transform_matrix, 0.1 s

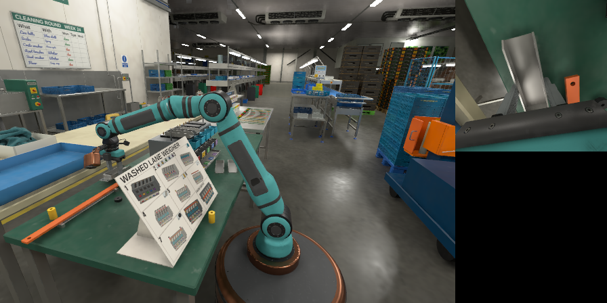R 412 749 36, -1 0 -100, -51 -86 0, 49. Base. Camera -708 437 531, 91 -23 -34, -24 -97 2
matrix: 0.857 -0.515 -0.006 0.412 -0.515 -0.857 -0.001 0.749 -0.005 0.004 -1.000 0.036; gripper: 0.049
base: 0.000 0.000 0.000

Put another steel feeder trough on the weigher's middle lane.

matrix: 0.768 -0.640 -0.003 0.421 -0.640 -0.768 0.002 0.724 -0.004 0.001 -1.000 0.102; gripper: 0.039
